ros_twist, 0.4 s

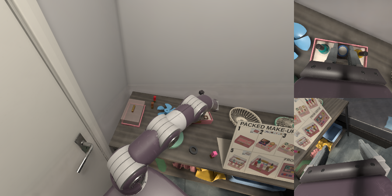R 212 -426 262, 71 -27 -65, -35 -94 0, 94. L 700 189 83, 47 41 -78, 67 -75 0, 33. Base. Head 42 46. Camera 2 52 809, 52 46 -72, 66 -75 0

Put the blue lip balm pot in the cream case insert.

right_twist: {linear: {x: 0.000, y: 0.000, z: 0.000}, angular: {x: 0.00, y: 0.00, z: 0.00}}
right_gripper: {position: 0.094}
left_twist: {linear: {x: 0.001, y: 0.004, z: -0.022}, angular: {x: 0.03, y: 0.00, z: 0.00}}
left_gripper: {position: 0.024}
cmd_vel: {linear: {x: 0.000, y: 0.000}, angular: {z: 0.000}}
head: {pan: 0.00, tilt: 0.00}
